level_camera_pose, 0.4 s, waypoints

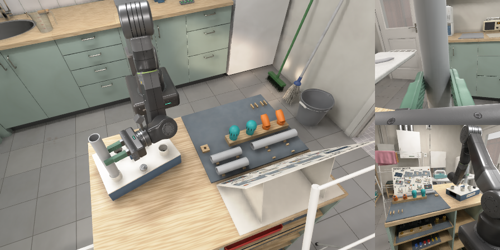R -298 604 411, -83 0 -56, -56 0 83, 33. Base. Camera 800, -4 74 67, 100 5 0
R426651353417500444444500583033 B500500500

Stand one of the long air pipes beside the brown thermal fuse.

R426657353417500444444500583019
